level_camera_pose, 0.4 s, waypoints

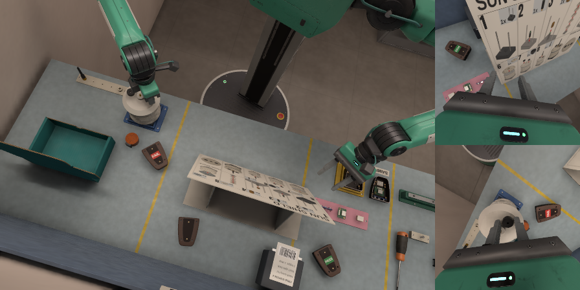R -134 864 452, 1 100 0, 46 0 -89, 31. L 430 828 181, -45 82 -35, -63 -1 78, 50. Base. Camera 1030, 10 94 32, 99 -11 0
R466716363501600500546500411031 L607707295455582465437499578050 B500500500

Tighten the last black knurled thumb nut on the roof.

R466716363501600500592499460000
